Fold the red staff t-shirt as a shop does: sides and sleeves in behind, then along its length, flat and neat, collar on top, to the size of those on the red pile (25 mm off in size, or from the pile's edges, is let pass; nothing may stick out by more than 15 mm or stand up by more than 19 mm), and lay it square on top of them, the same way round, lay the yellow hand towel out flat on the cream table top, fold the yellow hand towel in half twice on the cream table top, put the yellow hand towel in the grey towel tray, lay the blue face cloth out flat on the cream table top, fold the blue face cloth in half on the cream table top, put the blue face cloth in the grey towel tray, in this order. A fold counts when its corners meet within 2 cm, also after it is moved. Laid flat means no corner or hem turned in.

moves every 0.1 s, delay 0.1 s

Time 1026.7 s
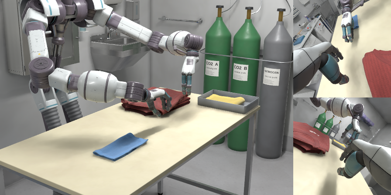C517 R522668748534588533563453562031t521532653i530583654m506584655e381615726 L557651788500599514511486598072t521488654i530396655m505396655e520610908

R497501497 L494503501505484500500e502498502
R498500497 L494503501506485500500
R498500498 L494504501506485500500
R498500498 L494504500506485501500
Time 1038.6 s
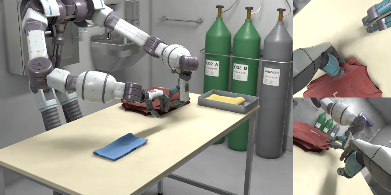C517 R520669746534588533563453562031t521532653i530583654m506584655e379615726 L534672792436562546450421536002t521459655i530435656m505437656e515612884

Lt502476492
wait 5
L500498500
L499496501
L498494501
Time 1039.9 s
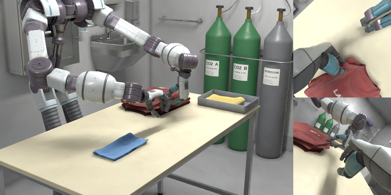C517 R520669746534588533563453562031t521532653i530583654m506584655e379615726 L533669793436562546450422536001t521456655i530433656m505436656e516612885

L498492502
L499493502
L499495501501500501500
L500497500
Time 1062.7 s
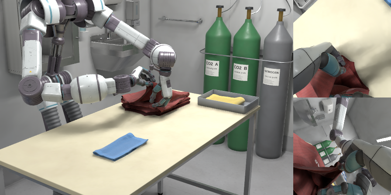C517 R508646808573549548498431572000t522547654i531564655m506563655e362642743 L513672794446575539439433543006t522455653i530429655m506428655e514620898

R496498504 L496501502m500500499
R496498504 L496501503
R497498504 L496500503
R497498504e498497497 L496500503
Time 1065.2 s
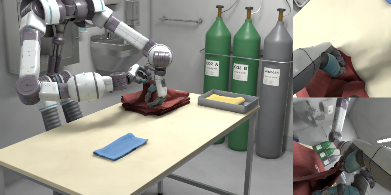C517 R503644813572549549498431572000t522547654i531564655m506563655e359641742 L507673798446574539439433543005t522455653i530429655m506430654e513622904

R501500499 L500501500
L501500499
Lm500497501
R500500500 Lm499497501
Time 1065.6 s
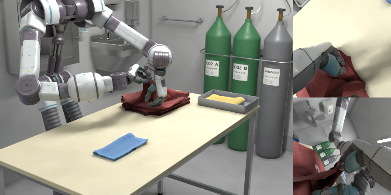C517 R503644813572549549498431572000t522547654i531564655m506563655e359641742 L507673799446574539439433543005t522455653i530429655m507430654e513622904

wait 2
Lm500497501
L501499499m500496501
L501496498
L500494498
L500494498
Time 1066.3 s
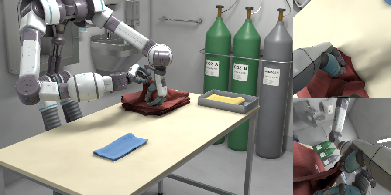C517 R503644813572549549498431572000t522547654i531564655m506563655e359641742 L507672798446574539439433543007t522455653i530429655m506427655e513622903

L501494497m500501500
L504493495m500502500
L507493493
L511493490m500502500
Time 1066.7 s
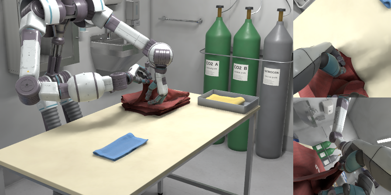C517 R503644813573549549498431572000t522547654i531564655m506563655e359641742 L508669796446574539439433543006t522455653i530429655m506427655e514621902

L514493487
L516494486
L516495486
L517497486
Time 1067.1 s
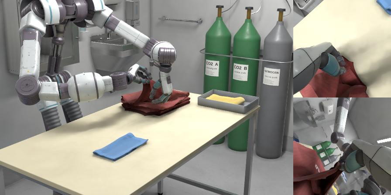C517 R503644813573549549498431572000t522547654i531564655m506563655e359641742 L514666791445574539440433543006t522455653i530429655m506429655e515618896

L516498486
L517499485500501500500
L518498485
L518499484501500501500
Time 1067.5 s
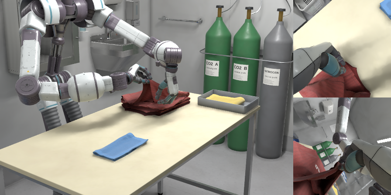C517 R503644813573549549498431572000t522547654i531564655m506563655e359641742 L522665785445574539440432543006t522455653i530429655m506429655e515615888

L519499485501500501500
L518499485501500501500
L517499486
L514499488500500501500e500488483
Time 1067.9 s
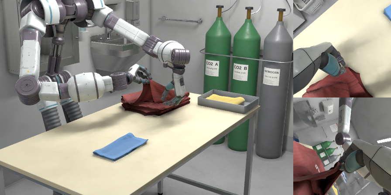C517 R503644813573549549498431572000t522547654i531564655m506563655e359641742 L530664778443572541442430542006t522455653i530429655m506429655e514611879

L511500490
L509500493500500500500
L505501496
L503500498
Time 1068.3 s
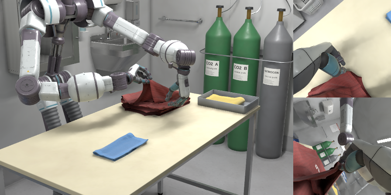C517 R503644813573549549498431572000t522547654i531564655m506563655e359641742 L534664774442571541443429542006t522455653i530429655m506429655e514607872

hold
hold
hold
R501500499
R502501498
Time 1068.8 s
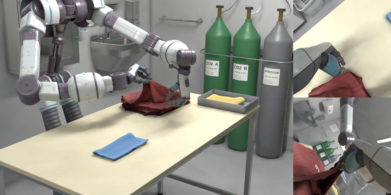C517 R503644813572549549498431572000t522547654i531564655m506563655e359641742 L535664774443571541443429542006t522455653i530429655m506429655e514607871

R503501497
R503501496
R504502495
R506503494
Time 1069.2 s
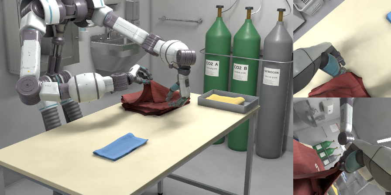C517 R504645811573549549498431572000t522547654i531564655m506563655e360642742 L535664774443571541443430542006t522455653i530429655m506429655e514607871

R507503493
R506503492
R506503493
R506503493
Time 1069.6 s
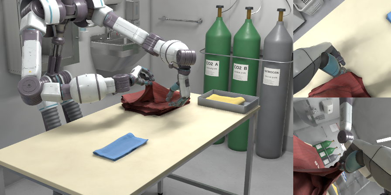C517 R507646808572549549498431572000t522547654i531564655m506563655e362642743 L535664774443571541443430542006t522455653i530429655m506429655e514607871

R506503494
R506504494
R505504494e504499499
R504504494e503499499
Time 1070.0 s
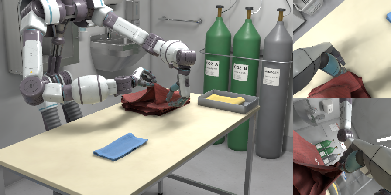C517 R510647806572549549498431572000t522547654i531564655m506563655e364643744 L535664774443571541443430542006t522455653i530429655m506429655e514607871

R504505493e503500501
R505506494501500500500e504501502
R505506494
R504508494
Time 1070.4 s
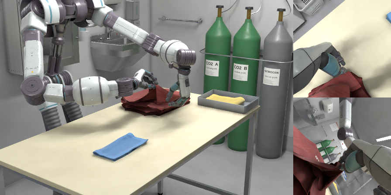C517 R512649803573548549498430572000t522547654i531564655m506563655e365642744 L535664774443571541443430542006t522455653i530429655m506429655e514607871

R504506493
R504507493
R504506495
R504507495500500500500
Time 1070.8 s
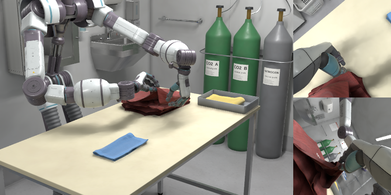C517 R513652800572548549498430572000t522547654i531564655m506563655e367643745 L535664774443571541443430542006t522455653i530429655m506429655e514607871

R503506495
R502505496
R502503498
R501501499501499500500
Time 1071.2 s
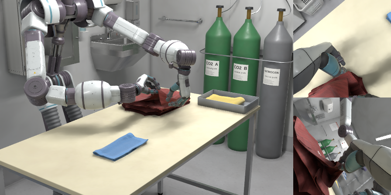C517 R515655798572548549498430572000t522547654i531564655m506563655e368644746 L535664774443571541443430542006t522455653i530429655m506429655e514607871

hold
R500501500500500500500
hold
hold
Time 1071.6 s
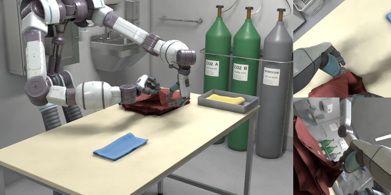C517 R515656798572548550497430571000t522547654i531564655m506563655e369644747 L535664774443571541443430542006t522455653i530429655m506429655e514607871

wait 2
L500500503t500502500i500499500m500498500
L501500506501500500500t500505500i500495500m500495500
L502499510501500501500t500508500i500492500m500491500
L502499513t500510500i500490500m500490500
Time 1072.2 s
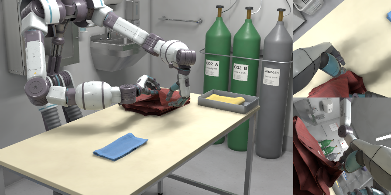C517 R515656798572548550497430571000t522547654i531564655m506563655e369644747 L535664775443571541443429541010t521457653i530427655m506427655e514607872

L502500518501500501500t500510500i500491500m500491500
L503500521
L503499522501500502500t500503500
L503499522
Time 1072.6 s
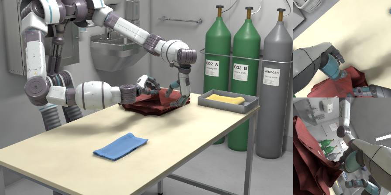C517 R515656798572548550497430571000t522547654i531564655m506563655e369644747 L536664782442570542443428541032t521468653i530416655m506416655e516609879

L503499521501500501500
L503499521502500501500
L503500519
L503500516501500502500
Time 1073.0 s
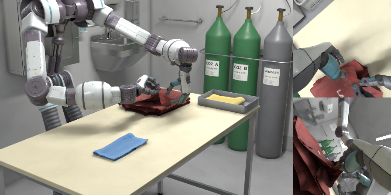C517 R515656798572548550497430571000t522547654i531564655m506563655e369644747 L537663793441568543445427539034t521469653i530415655m506415655e518610889

L501499511
L501499507
L499500504
L496501503
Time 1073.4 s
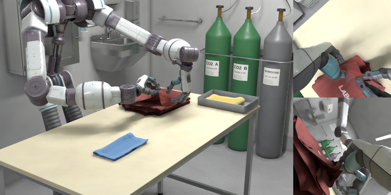C517 R515656798572548550497430571000t522547654i531564655m506563655e369644747 L538663797440567544446426539034t521469653i530415655m506415655e518610892

L494501504
L494500505
L493500506
L492501506e501500508
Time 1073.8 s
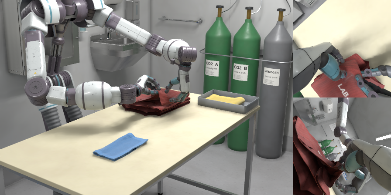C517 R515656798572548550497430571000t522547654i531564655m506563655e369644747 L536663799440567544446426539034t521469653i530415655m506415655e518612894

L492501506e501500508
L492500506e501502508
L491501507
L491501507
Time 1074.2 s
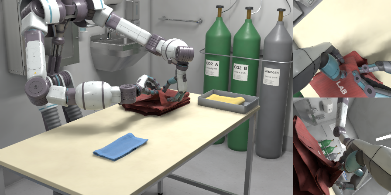C517 R515656798572548550497430571000t522547654i531564655m506563655e369644747 L532664802440567544446426539034t521469653i530415655m506415655e518612898

L491500506e501499508
L491501506e503496508
L492501505e504494508
L494501505e504495507
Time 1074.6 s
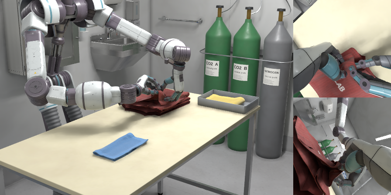C517 R515655798572548550497430571000t522547654i531564655m506563655e369644746 L528664804440567544446426539034t521469653i530415655m506415655e519612902

L495500504e502497505
L496500503
hold
R500500500
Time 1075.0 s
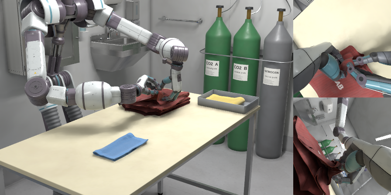C517 R515655798572548550497430571000t522547654i531564655m506563655e369644746 L526664806440567544446426539034t521469653i530415655m506415655e520611905

L500500500
hold
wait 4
R501501499
R501502499 L499500501501500500500
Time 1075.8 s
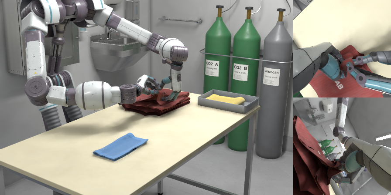C517 R515655798572548550497430571000t522547654i531564655m506563655e369644746 L525664806440567544446426539034t521469653i530415655m506415655e520611905

R501502498 L499500501501500501500
R501503498 L499500501501500502500
R501503498 L499500501501500502500
R501503498 L498500502502500502500
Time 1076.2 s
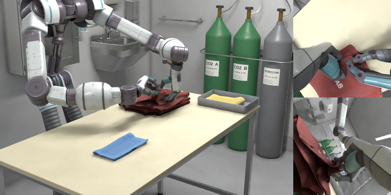C517 R516657797572548550497430571000t522547654i531564655m506563655e370645747 L525664807438565544447424538034t521469653i530415655m506415655e520611905

R502503497 L498500502502500502500e502496498
R502504497 L498500501502500502500e503493499
R502504497 L499500501502500502500e504492499
R501504497 L498501502501500503500e504493500
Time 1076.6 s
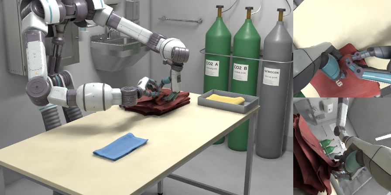C517 R516658796572548550497430571000t522547654i531564655m506563655e370645747 L524664808437562546450421536034t521469653i530415655m506415655e520610904

R501503497 L498501502501500502500
R502502498 L500499502501500501500
R502502498 L499500501501500501500
hold
